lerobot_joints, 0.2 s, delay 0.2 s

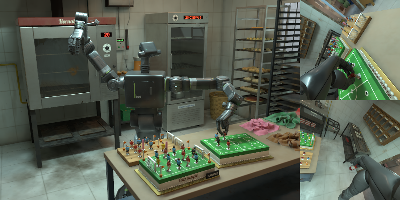R joints 1 142 38 71 -50 91 -165, 375 -333 591, 0 0 -100, 100 0 0, 96, tips 15 -12 123, 21 106 124, 4 106 125, -13 107 122, -28 104 102. L joints 87 101 -91 96 123 -56 -86, 371 525 110, 30 16 -94, -45 89 1, 7, tips 15 -36 124, 24 -57 126, 6 -58 125, -10 -43 56, -22 -42 51. Torso joints 290. Base. Camera 1995 283 756, -96 -12 -26, -12 99 -1
{"right_j1.pos": 0.9, "right_j2.pos": 142.3, "right_j3.pos": 37.7, "right_j4.pos": 71.4, "right_j5.pos": -49.5, "right_j6.pos": 90.6, "right_j7.pos": -164.8, "right_grip.pos": 100, "right_thumb_x.pos": 14.9, "right_thumb_y.pos": -12.0, "right_thumb_z.pos": 123.1, "right_index_x.pos": 21.1, "right_index_y.pos": 105.6, "right_index_z.pos": 124.2, "right_middle_x.pos": 3.9, "right_middle_y.pos": 106.3, "right_middle_z.pos": 125.3, "right_ring_x.pos": -12.5, "right_ring_y.pos": 106.7, "right_ring_z.pos": 121.6, "right_little_x.pos": -28.2, "right_little_y.pos": 104.3, "right_little_z.pos": 102.2, "left_j1.pos": 87.2, "left_j2.pos": 100.7, "left_j3.pos": -91.2, "left_j4.pos": 96.2, "left_j5.pos": 123.0, "left_j6.pos": -56.2, "left_j7.pos": -86.4, "left_grip.pos": 7, "left_thumb_x.pos": 14.6, "left_thumb_y.pos": -35.6, "left_thumb_z.pos": 124.3, "left_index_x.pos": 23.7, "left_index_y.pos": -57.0, "left_index_z.pos": 125.7, "left_middle_x.pos": 6.1, "left_middle_y.pos": -57.8, "left_middle_z.pos": 125.1, "left_ring_x.pos": -9.9, "left_ring_y.pos": -42.9, "left_ring_z.pos": 55.9, "left_little_x.pos": -21.8, "left_little_y.pos": -41.8, "left_little_z.pos": 51.3, "t1.pos": 290.4, "forward.pos": 0.0, "left.pos": 0.0, "turn_left.pos": 0.0}

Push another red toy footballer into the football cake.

{"right_j1.pos": 0.9, "right_j2.pos": 142.3, "right_j3.pos": 37.7, "right_j4.pos": 71.4, "right_j5.pos": -49.5, "right_j6.pos": 90.6, "right_j7.pos": -164.8, "right_grip.pos": 100, "right_thumb_x.pos": 14.9, "right_thumb_y.pos": -12.0, "right_thumb_z.pos": 123.1, "right_index_x.pos": 21.1, "right_index_y.pos": 105.6, "right_index_z.pos": 124.3, "right_middle_x.pos": 3.9, "right_middle_y.pos": 106.3, "right_middle_z.pos": 125.3, "right_ring_x.pos": -12.6, "right_ring_y.pos": 106.7, "right_ring_z.pos": 121.6, "right_little_x.pos": -28.2, "right_little_y.pos": 104.3, "right_little_z.pos": 102.2, "left_j1.pos": 87.3, "left_j2.pos": 100.7, "left_j3.pos": -91.0, "left_j4.pos": 96.3, "left_j5.pos": 122.8, "left_j6.pos": -56.3, "left_j7.pos": -86.0, "left_grip.pos": 11, "left_thumb_x.pos": 14.6, "left_thumb_y.pos": -34.3, "left_thumb_z.pos": 124.3, "left_index_x.pos": 23.7, "left_index_y.pos": -59.3, "left_index_z.pos": 125.7, "left_middle_x.pos": 6.2, "left_middle_y.pos": -60.0, "left_middle_z.pos": 125.1, "left_ring_x.pos": -10.0, "left_ring_y.pos": -43.2, "left_ring_z.pos": 55.7, "left_little_x.pos": -21.5, "left_little_y.pos": -41.8, "left_little_z.pos": 51.3, "t1.pos": 290.3, "forward.pos": 0.2, "left.pos": 0.0, "turn_left.pos": 0.0}
